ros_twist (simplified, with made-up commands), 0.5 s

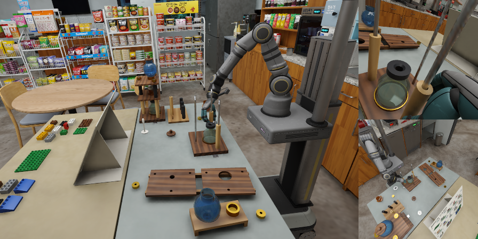R 413 4 97, -17 37 -91, 92 40 -1, 27, tips 13 18 105, 18 58 105, 3 58 105. Base. Camera 649 969 615, -6 -89 -46, -99 10 -5

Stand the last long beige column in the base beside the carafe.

twist: {linear: {x: 0.002, y: 0.000, z: 0.019}, angular: {x: 0.00, y: 0.00, z: 0.00}}
gripper: {position: 0.038}
thumb: {thumb_x: 0.000, thumb_y: 0.000, thumb_z: 0.000}
index: {index_x: 0.000, index_y: 0.000, index_z: 0.000}
middle: {middle_x: 0.000, middle_y: 0.003, middle_z: 0.000}
cmd_vel: {linear: {x: 0.000, y: 0.000}, angular: {z: 0.000}}
